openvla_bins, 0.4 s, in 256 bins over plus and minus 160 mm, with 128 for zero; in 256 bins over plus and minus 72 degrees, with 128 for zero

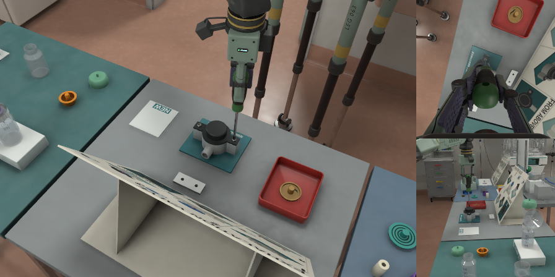R 64 -103 756, 0 64 77, -14 76 -63, 31. Camera 734, 2 -63 -77

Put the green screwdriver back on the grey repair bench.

129 114 115 128 114 113 45
